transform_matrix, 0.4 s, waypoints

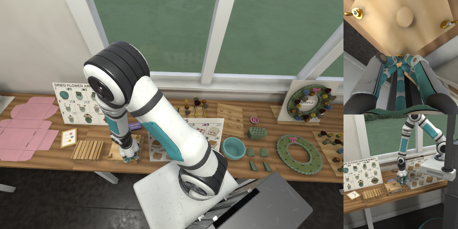R 383 182 104, 1 1 -100, -60 -80 -1, 11, tips 0 -18 146, 14 -7 147, 6 6 144, -8 11 147, -17 -5 145. Base. Camera 4 151 943, 49 -30 -82, -52 -86 0
matrix: 0.797 -0.605 0.008 0.383 -0.605 -0.797 0.006 0.182 0.003 -0.010 -1.000 0.104; gripper: 0.011; thumb: 0.000 -0.018 0.146; index: 0.014 -0.007 0.147; middle: 0.006 0.006 0.144; ring: -0.008 0.011 0.147; little: -0.017 -0.005 0.145
base: 0.000 0.000 0.000

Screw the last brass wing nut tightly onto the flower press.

matrix: 0.996 0.092 0.001 0.387 0.092 -0.996 0.003 0.184 0.002 -0.003 -1.000 0.110; gripper: 0.019; thumb: 0.000 -0.017 0.146; index: 0.018 -0.006 0.146; middle: 0.011 0.013 0.146; ring: -0.011 0.015 0.146; little: -0.017 -0.006 0.146
